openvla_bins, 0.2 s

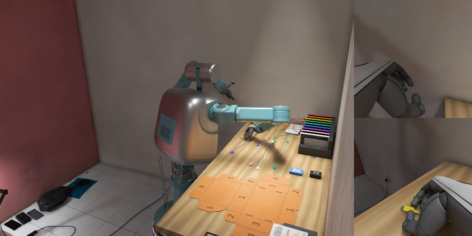R 450 135 1933, -57 74 35, 12 -34 93, 5, tips 17 31 106, 18 59 108, 6 44 69. L 418 -139 2144, 65 68 34, 13 33 -93, 10, tips 17 -29 106, 17 -65 108, 6 -43 74. Base. Camera 804, -5 -94 -34

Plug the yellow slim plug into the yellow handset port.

128 128 128 128 128 128 19 128 128 128 127 130 128 128 128 130 128 128 128 128 128 128 28 128 128 128 128 128 128 128 128 128 128 128 128
